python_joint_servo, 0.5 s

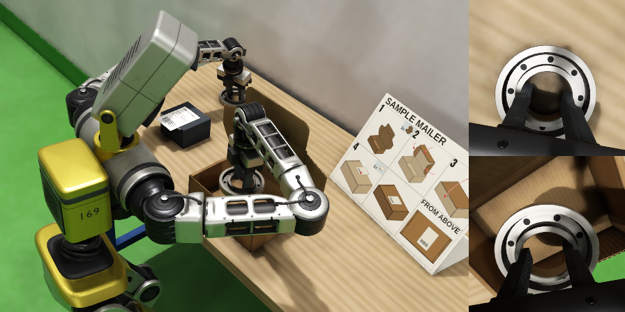R joints 94 33 -78 119 -80 101 -85, 344 -88 122, -1 0 -100, -14 -99 0, 39. L joints 92 34 -105 39 -85 70 -152, 642 388 20, 22 9 -97, 38 -92 0, 36. Torso joints 347. Base. Camera -354 -989 1125, 46 63 -63, 84 -54 8
right.servo_j([1.642, 0.578, -1.361, 2.068, -1.392, 1.758, -1.490])
right.gripper.move(0.039)
left.servo_j([1.607, 0.588, -1.831, 0.683, -1.479, 1.227, -2.646])
left.gripper.move(0.036)
torso.move(0.347)
base.move(0.000, 0.000, 0.000)

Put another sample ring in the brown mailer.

right.servo_j([1.495, 0.586, -1.468, 2.073, -1.587, 1.646, -1.520])
right.gripper.move(0.043)
left.servo_j([1.806, 0.809, -1.862, 1.236, -1.569, 1.337, -2.322])
left.gripper.move(0.043)
